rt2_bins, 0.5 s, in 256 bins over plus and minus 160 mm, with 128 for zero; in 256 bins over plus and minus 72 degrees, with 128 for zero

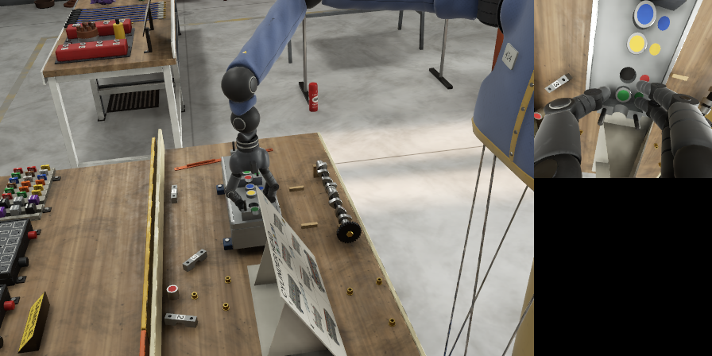R 725 -302 141, -1 0 -100, -99 -14 1, 41, tips 0 -32 177, 15 31 178, -15 32 178. Base. Camera 873 1090 1081, -12 -84 -52, -98 17 -5

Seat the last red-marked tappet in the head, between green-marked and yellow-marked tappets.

0 147 142 199 128 127 128 161 128 126 128 128 130 128 128 130 128 128 128 128
